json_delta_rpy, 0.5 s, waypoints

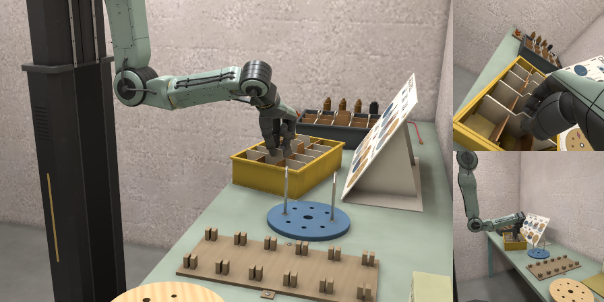R 444 155 106, 1 8 -100, 14 99 8, 2, tips 18 47 148, 27 68 150, 3 67 150, -14 52 68. Base. Camera 912 -1110 541, -42 85 -31, 90 44 0

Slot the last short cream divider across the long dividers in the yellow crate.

{"arm": {"position": {"x": -31.3, "y": -13.5, "z": 83.3}, "rotation": {"roll": 0.0, "pitch": -0.2, "yaw": 0.0}, "grip": 0.33, "thumb": {"thumb_x": 1.1, "thumb_y": -19.7, "thumb_z": 1.1}, "index": {"index_x": 3.1, "index_y": 18.8, "index_z": -0.1}, "middle": {"middle_x": 3.7, "middle_y": 19.1, "middle_z": 0.0}, "ring": {"ring_x": 0.1, "ring_y": -2.5, "ring_z": 9.0}}, "base": {"forward": -0.1, "left": 0.0, "turn_left": 0.0}}
